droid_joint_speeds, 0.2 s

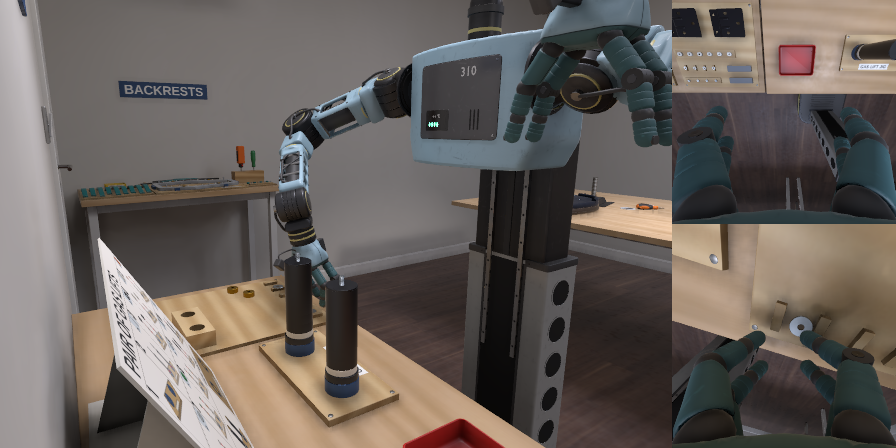R joints 59 61 -102 113 73 -64 128, 298 -217 39, -22 10 -97, 27 -95 -16, 34, tips 19 -26 131, 19 24 131, -19 26 131, -19 -26 131. L joints -37 87 67 126 106 -115 127, 321 371 412, 0 0 -100, 0 -100 0, 112, tips 19 66 131, 19 -66 131, -19 -66 131, -19 66 131. Torso joints 774. Base. Camera 758 631 416, -50 -84 -21, -86 51 0

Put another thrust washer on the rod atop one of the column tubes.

[0.08, 0.01, -0.20, 0.21, -0.65, -0.08, -1.07, 0.67, 0.000, 0.000, 0.000, 0.000, 0.000, 0.000, 0.000, 0.000, 0.000, 0.000, 0.000, 0.000, 0.00, 0.00, -0.01, -0.01, -0.01, 0.01, -0.01, 0.00, 0.000, 0.000, 0.000, 0.000, 0.000, 0.000, 0.000, 0.000, 0.000, 0.000, 0.000, 0.000, 0.000, 0.000, 0.000, 0.00]
